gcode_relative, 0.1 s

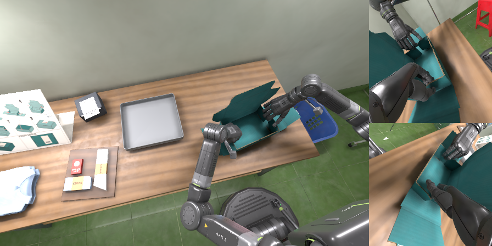R 504 -158 66, 7 -26 -96, 4 97 -26, 0, tips 64 96 79, 23 81 105, 5 84 112, -14 77 105, -31 69 91. L 469 113 49, 0 0 -100, -13 99 0, 0, tips 15 -39 124, 24 -52 125, 6 -53 125, -10 -43 56, -22 -42 51. Base. Camera 245 412 910, 41 -14 -90, -36 -93 -3

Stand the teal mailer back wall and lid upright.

T1 G91 G1 X-1.8 Y-0.4 Z-2.2 A-0.1 B-0.2 C2.9 S0.0
T2 G91 G1 X0.0 Y0.0 Z0.0 A0.0 B0.0 C0.0 S0.5
